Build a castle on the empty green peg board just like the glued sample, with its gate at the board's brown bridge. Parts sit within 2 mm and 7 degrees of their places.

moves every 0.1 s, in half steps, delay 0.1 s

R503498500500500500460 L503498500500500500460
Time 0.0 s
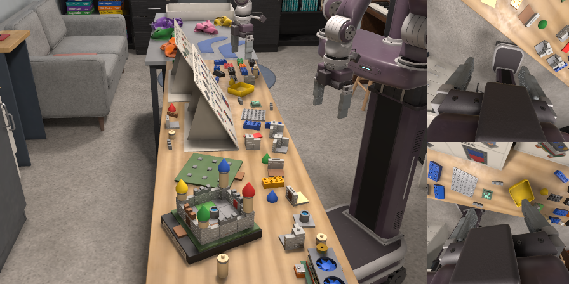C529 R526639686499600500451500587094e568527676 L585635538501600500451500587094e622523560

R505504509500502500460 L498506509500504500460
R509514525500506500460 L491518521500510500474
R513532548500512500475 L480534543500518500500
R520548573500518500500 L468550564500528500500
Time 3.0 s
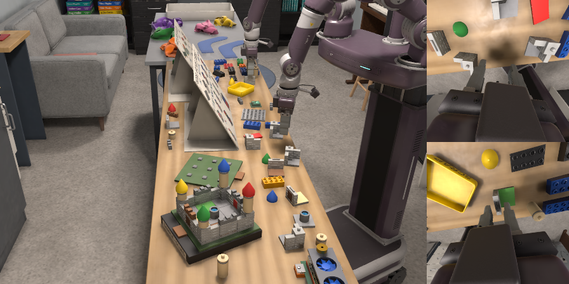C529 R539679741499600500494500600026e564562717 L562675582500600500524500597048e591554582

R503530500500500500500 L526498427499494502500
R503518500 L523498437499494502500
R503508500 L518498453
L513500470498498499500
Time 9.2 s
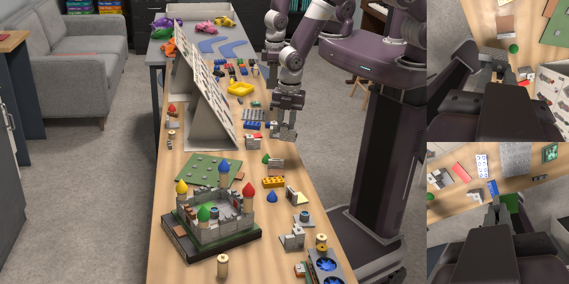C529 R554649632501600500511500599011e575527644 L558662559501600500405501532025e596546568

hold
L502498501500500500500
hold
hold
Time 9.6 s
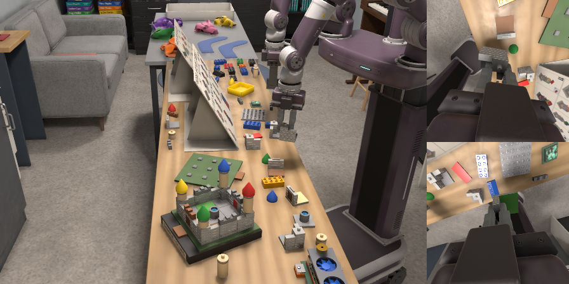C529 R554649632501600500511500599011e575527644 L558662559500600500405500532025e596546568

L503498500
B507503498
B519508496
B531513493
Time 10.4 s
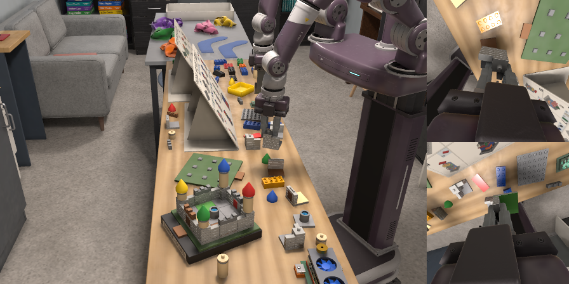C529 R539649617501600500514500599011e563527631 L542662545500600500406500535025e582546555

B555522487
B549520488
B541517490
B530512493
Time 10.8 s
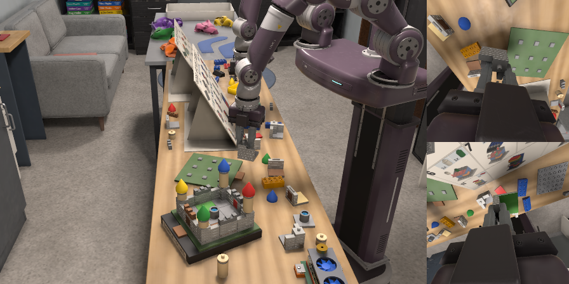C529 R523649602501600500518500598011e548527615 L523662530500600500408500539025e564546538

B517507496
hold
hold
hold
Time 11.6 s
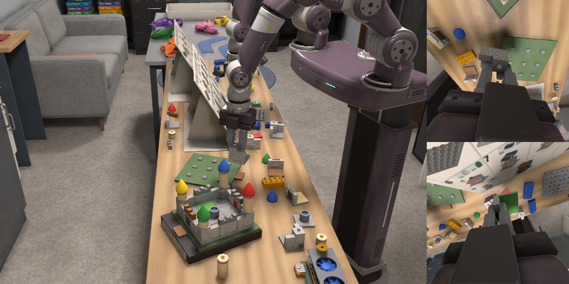C529 R519649599501600500519500598011e542527609 L518662526500600500408500540025e557546532

hold
hold
hold
R500498480 L513500487500492500500
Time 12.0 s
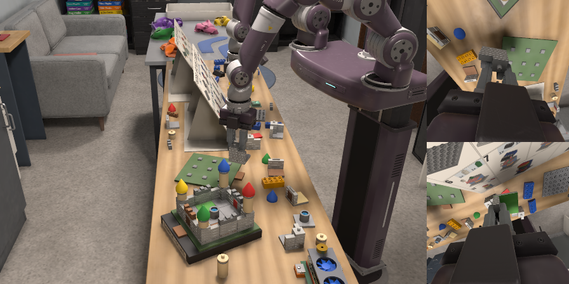C529 R519649599501600500519500598011e542527609 L518662526500600500408500540025e557546532

R499496459502502501500 L529502469500480500500
R496494429502504501500 L550504448500466500500
R493494407499504502500 L568506431500456500500
R484494392499504502500 L578508421500448500500
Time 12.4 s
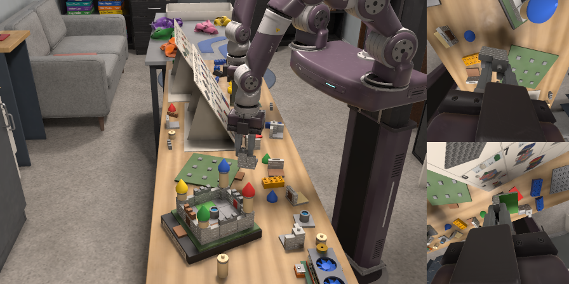C529 R518649588500600501521499598011e543528604 L526663518500600500403500522025e559545528

R477498389497504500500 L578508419500446500500
R468510390497504500500 L577508420498446499500
R462524395497506500500 L572506426498450499500
R457538401 L557504443497462498500
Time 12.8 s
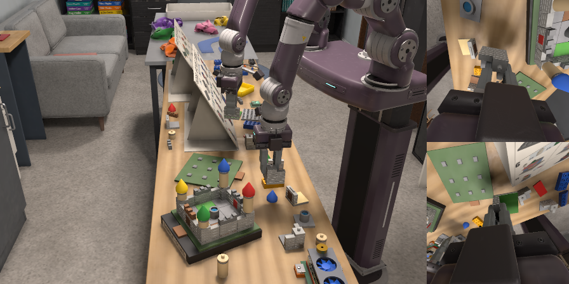C529 R513650564500600501524499597011e542534591 L542665501500600501401500483025e566543515

R453546406496504502500 L541502463497474498500
R448548410496504502500 L521500483498486499500
R443548413496504502500 L506498495
R441550416498504503500
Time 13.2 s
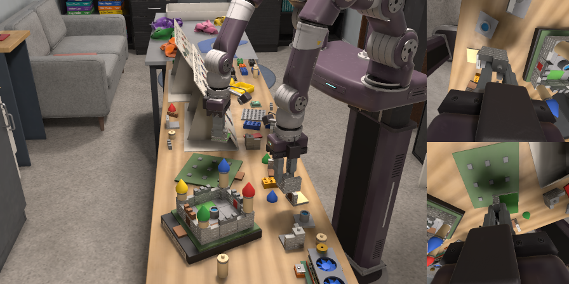C529 R502659544501600501527499596011e535549579 L549665494500600500406500467025e570542509

R444550425
R459554446496502502500
R473556469
R487548487
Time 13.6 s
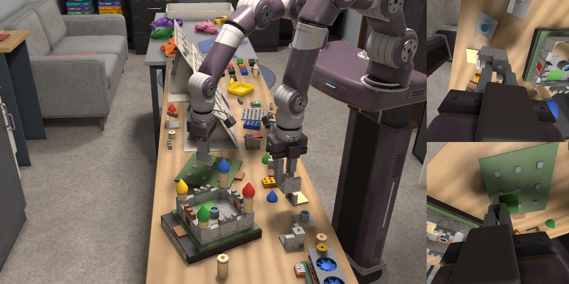C529 R492671529500600500529500596011e530570571 L549665494501600500406500467025e570542509

R496536499
R500518503
R500504503
hold
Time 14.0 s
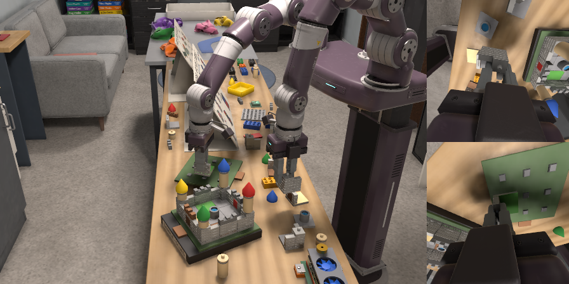C529 R491678528500600499529501596011e529579570 L549665494501600500406500467025e570542508

hold
hold
hold
R501498506 L501498506
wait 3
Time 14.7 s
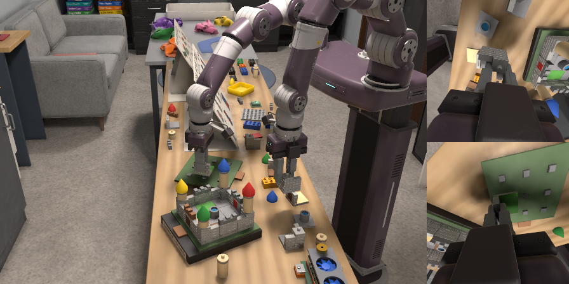C529 R491678528500600499529501596011e529579570 L549665495501600500406500467025e570542509

R502508501500500497500
R503518500
R503520502498502499500
R502514501
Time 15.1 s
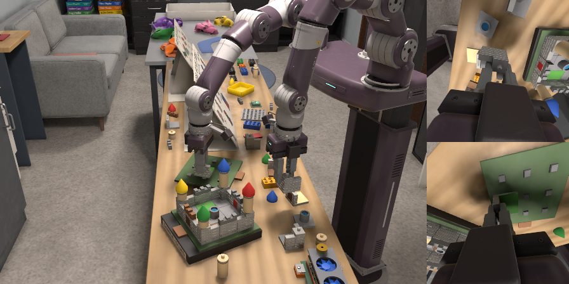C529 R491680528501600499529500596011e528581570 L549665495500600500406500467025e570542509

R502510501
R502506501
R502506504
R500506503
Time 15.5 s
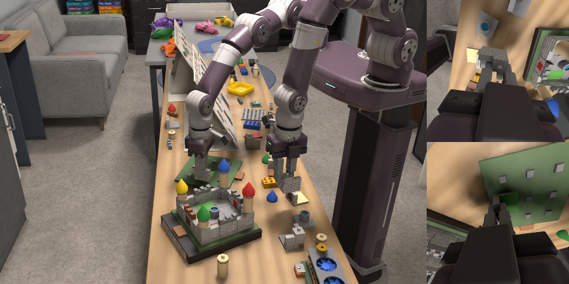C529 R491683528501600499530501595011e528584570 L549665495501600500406500467025e570542509

R500506503
R502506501
hold
hold
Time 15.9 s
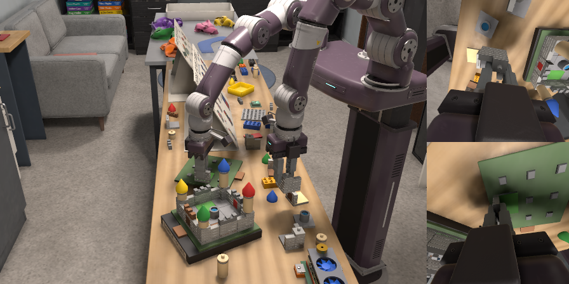C529 R491684528501600499530501595011e528585570 L549665495501600500406500467025e570542509

hold
R502498501500500500500
hold
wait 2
R500498503500500500512
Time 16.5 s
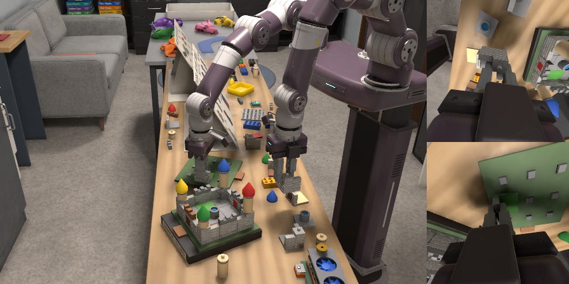C529 R491684528501600499530501595011e528585569 L549665495501600500406500467025e570542509

hold
hold
hold
R503490502
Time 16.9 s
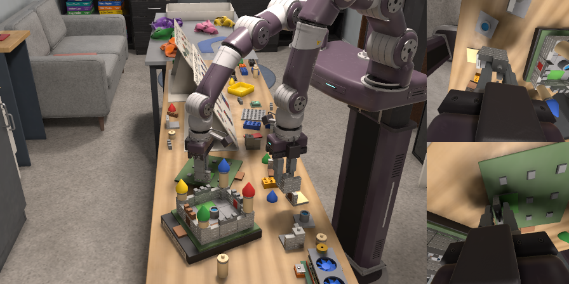C529 R491684528501600499530501595023e528585569 L549665495501600500406500467025e570542509

R503472502
R508454509500498500525
R522446527502496501500
R538448549502492501500
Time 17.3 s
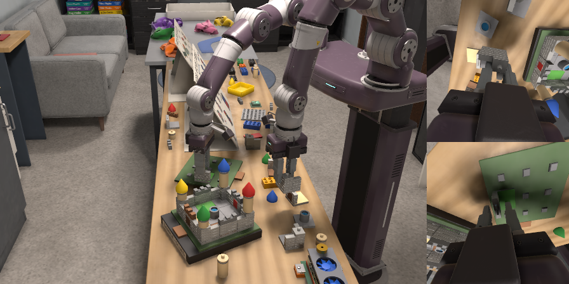C529 R492678529500600499529501596046e529579570 L549665494501600500406501467025e570542509

R557468574500488500500
R571486592501484498500 L495498506497496500500
R576496601501482498500 L481498518499488502500
R576500601501482498500 L462498534500476500500
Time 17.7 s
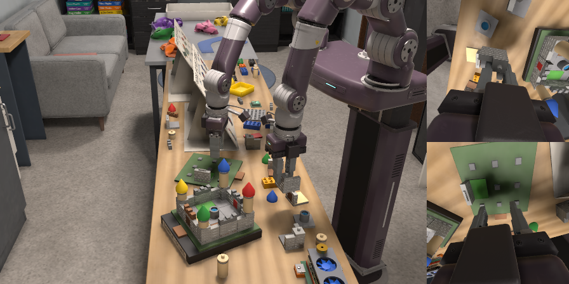C529 R504672545499600499520501598048e532561575 L548666495501600499406500465025e570542509

R577502600501482498500 L438500551502462501500
R577502600501482498500 L421502563502450501500
R577500600501482498500 L412502571502444501500
R574500594501482498500 L410502575500442503500
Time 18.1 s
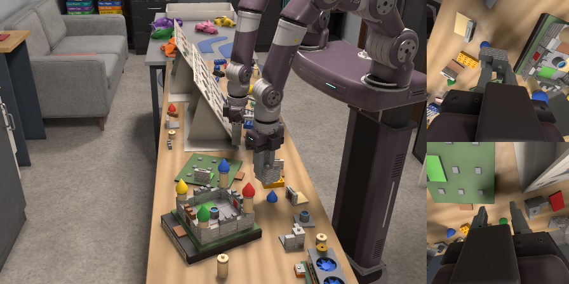C529 R520673566499600499506501600048e536551582 L533666506501600499422501438025e563545517

R567500587501484498500 L408502573500442503500
R556502571501488498500 L411504570502442501500
R539500548501492498500 L420506565502448501500
R525500529501494498500 L435516551500458503500
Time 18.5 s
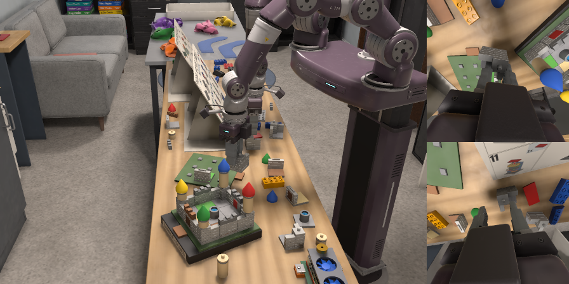C529 R533673583499600499496501600048e539547588 L514667521502600499455500411025e554552528

L460536532500474503500
L481546515499486502500
R503498500 L494542505
L500528500
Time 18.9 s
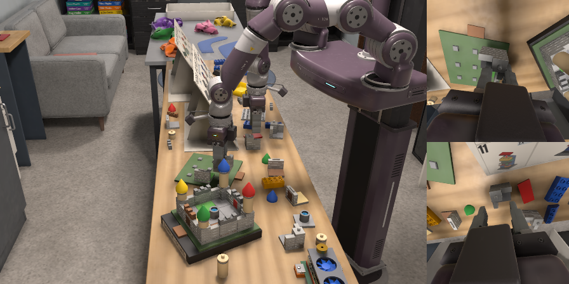C529 R535673585500600499494501600048e539547589 L506675527502600499471499404025e549561533

L503512500
hold
hold
hold
hold
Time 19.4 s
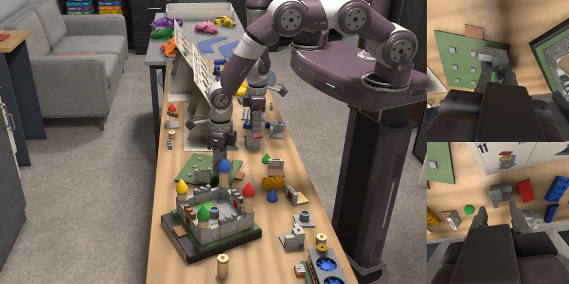C529 R535673586500600500494500600048e539547589 L506678527501600499471499404025e548565533

hold
R503500500 L501498498
hold
L503498500
R503498500
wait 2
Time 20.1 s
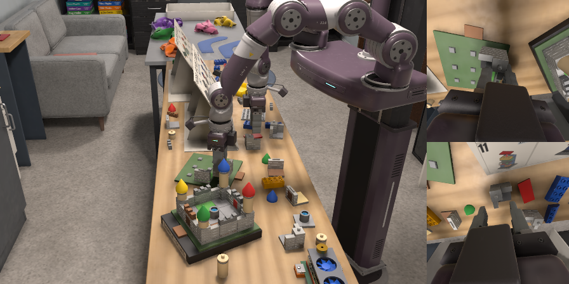C529 R535673585500600500494500600048e539547589 L506678527501600499471499404025e548565533

L496508502
L490518503501500498500
L492522501
L496520502
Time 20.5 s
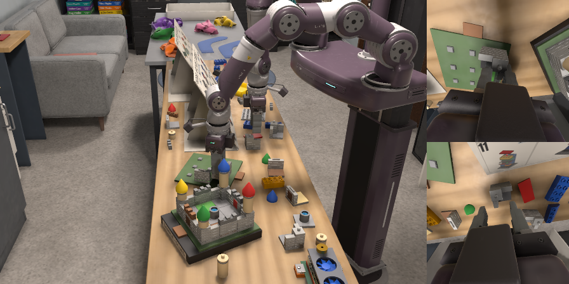C529 R535673585500600500494500600048e539547589 L505681527502600499471500404025e547567533

L499514502
L499508502
L499506502
L500506500
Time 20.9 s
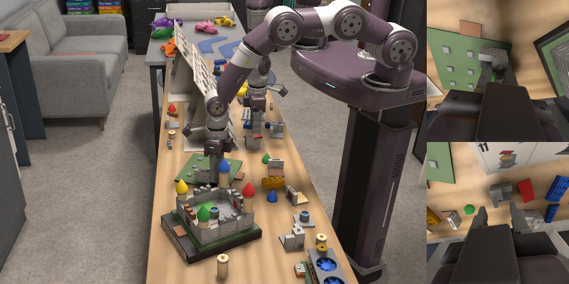C529 R535673585500600500494500600048e539547589 L504684527502600499471500404025e546571533

L500506500
L502506501
L500504500
hold
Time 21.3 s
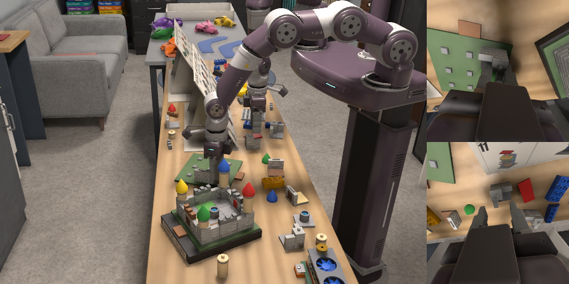C529 R535673585500600500494500600048e539547589 L504685527502600499471500404025e545573533

L500502500
hold
L500498500
hold
R500498500
hold
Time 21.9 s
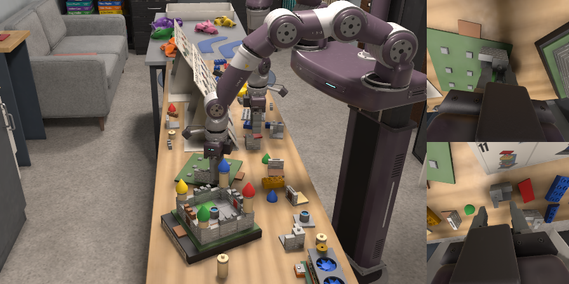C529 R535673585500600500494500600048e539547589 L504685527503600499471500404025e545573533

L502498501
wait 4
L502498501500500500512
hold
hold
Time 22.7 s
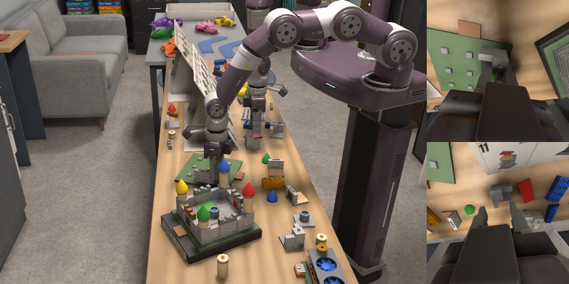C529 R535673585500600500494500600048e539547589 L504685527502600499471500404037e545573533

hold
R502506501500500500492 L503490500
R499524502499500502500 L503472500
R497540500 L504452498500500500509
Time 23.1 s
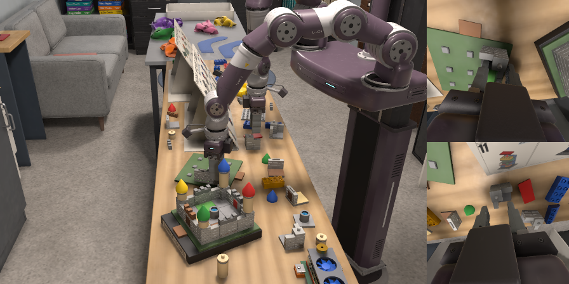C529 R535675585500600500494500600040e539547589 L504684527502600499471500404037e546572533

R499548502 L508434496
R500544500500500500492 L525436484503502500500
R502532501 L550454465503504500500
R504518501 L573476448500506500500
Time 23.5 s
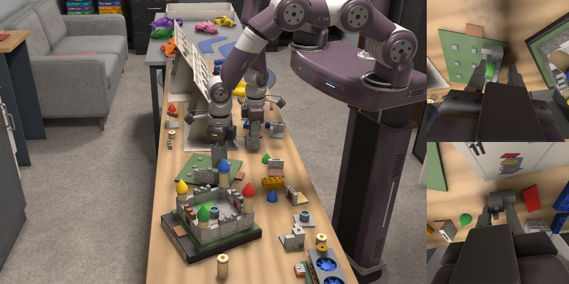C529 R534685585500600499494501600032e535557586 L507672525502600500470501405046e549561532

R503506500 L589488437500508500500
L595498432500508500500
L599508430498508499500
R500498500499500502468 L599516430498510499500
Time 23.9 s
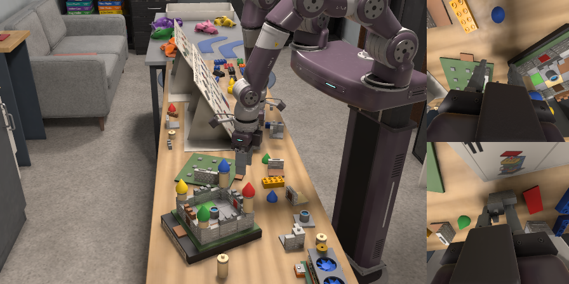C529 R534686585500600499494501600032e534560586 L526670511500600500465500406046e557551523

L598520432500510497500
L598522432500508497500
L599524430500508500500
L593524435500508500500
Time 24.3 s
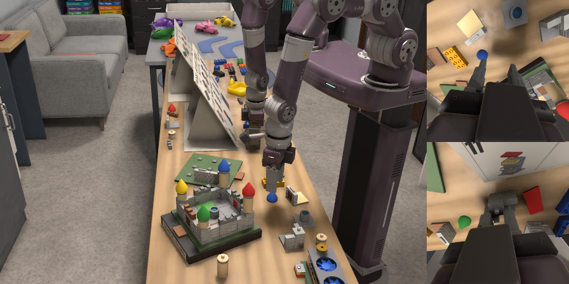C529 R534686585499600499494501600025e534560586 L546674497501600501459501409046e564550510

L582522442498508499500
L565522454
L544522473498504499500
L524518485
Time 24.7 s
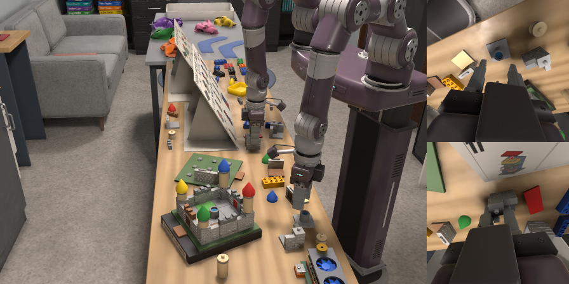C529 R534686585499600499494501600025e534560586 L561679485500600501455501411046e573553497

hold
hold
hold
hold
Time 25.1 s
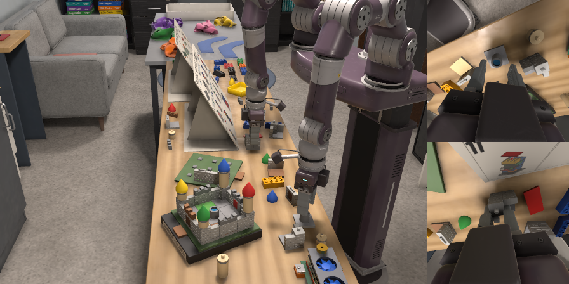C529 R534686585499600499494501600025e534560586 L563681484501600501454501411046e574555495

hold
hold
L502500504
hold
hold
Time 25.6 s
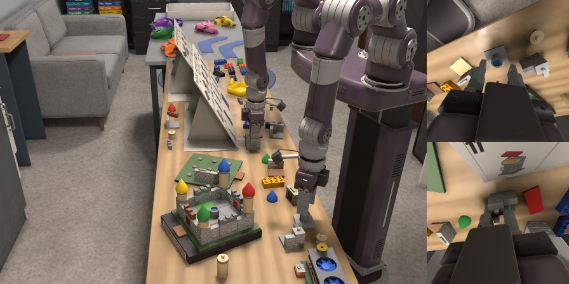C529 R534686585499600499494501600025e534560586 L563681484501600501454501411046e574555495

hold
R502478501 L502510501500500500492
R501452498 L502524501500498500500
R498424496500502500500 L503532502
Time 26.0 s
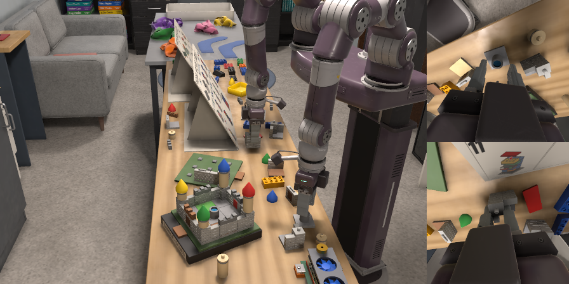C529 R534683585499600499494501600025e535558586 L563683484501600501454501411038e574556495

R493406492500508500500 L503534502500500500492
R477412477501528498500 L502526501
R459428461501548498500 L500516503
R442438451501562498500 L499508502
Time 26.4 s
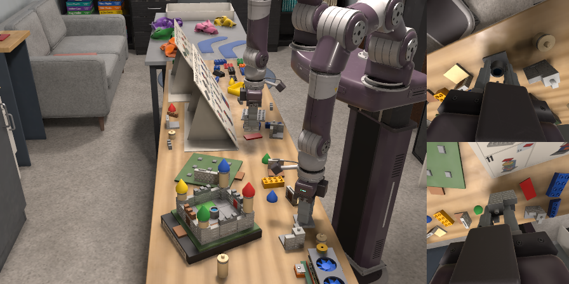C529 R531665581499600499508501600025e541541591 L564690485501600501454501411030e572563493

R435442447500570500500
R433450449500572500500
R436460456500572500500 L503496502500500500470
R435476463499572502500
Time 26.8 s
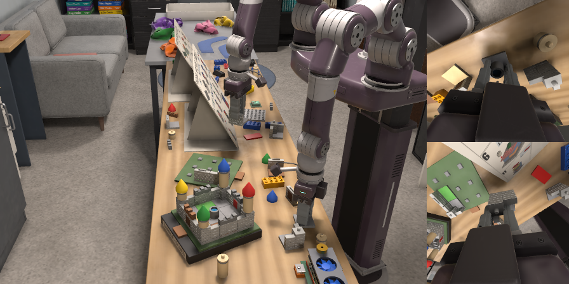C529 R517654570500600500556500583025e542535592 L563691485501600501454501411029e572564493

R437494467499572502500
R436516471499572502500
R436532478499572502500
R437542484500570503500
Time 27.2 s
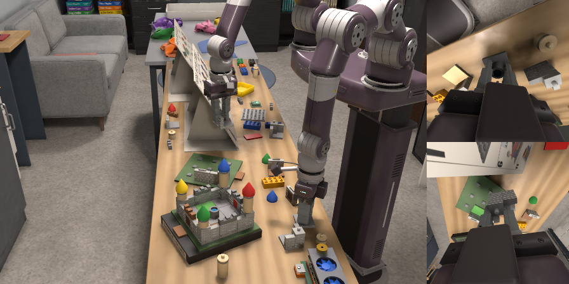C529 R503654563500600500591500542025e536539590 L564691485501600501454501411025e572564493

R437544490500570503500
R440544496499568502500
R444544500498564503500
R459552504499550504500
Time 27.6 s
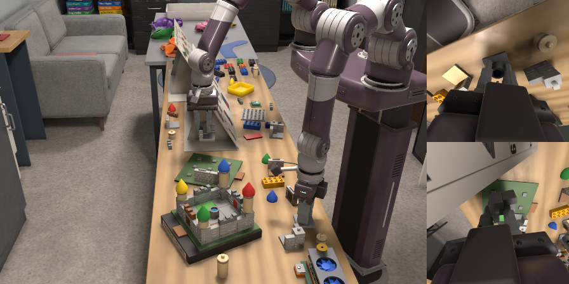C529 R490664560501600500600499491025e527552587 L564691485501600501454501411025e572564493

R475556503500532503500
R488550503499516502500
R498538503
R502520504
